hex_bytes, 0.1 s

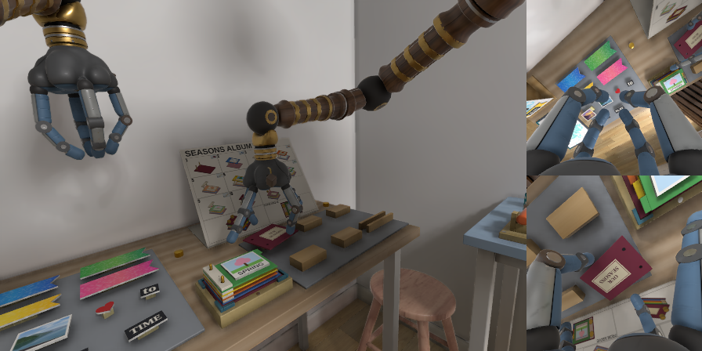R 0 259 634, 0 100 0, -76 0 65, 104, tips 0 -62 179, 143 0 160, 0 62 179, -145 0 158. L -337 13 485, 0 100 6, 71 -4 70, 34, tips 0 27 179, 27 0 179, 0 -27 179, -27 0 179. Base. Camera 1125, -2 19 98, 100 8 0

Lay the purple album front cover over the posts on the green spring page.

7FF8038648008008007D180080E8008128007F48008008007DC8007EE800800800800800800D34800800800800800800800800800800800800800800800
